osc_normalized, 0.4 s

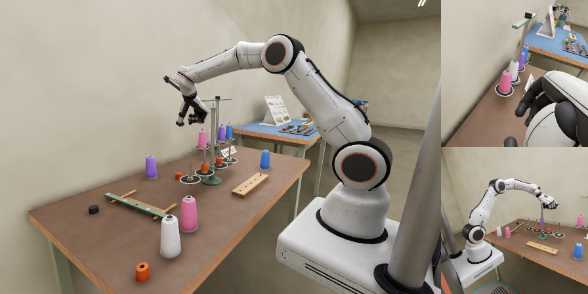R 849 -97 257, 39 5 -92, 15 -99 1, 24, tips 24 35 155, 24 98 157, 9 62 105, -14 57 94, -31 56 85. Base. Camera -11 640 458, 62 -73 -27, -76 -65 3

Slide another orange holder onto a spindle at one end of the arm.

[-0.144, 0.365, -0.365, 0.007, 0.033, -0.454, 0.64, 0.000, 0.000, 0.000, 0.000, 0.000, 0.000, 0.000, 0.000, 0.000, 0.000, 0.000, 0.000, 0.000, 0.000, 0.000, 0.000, 0.000, 0.000]
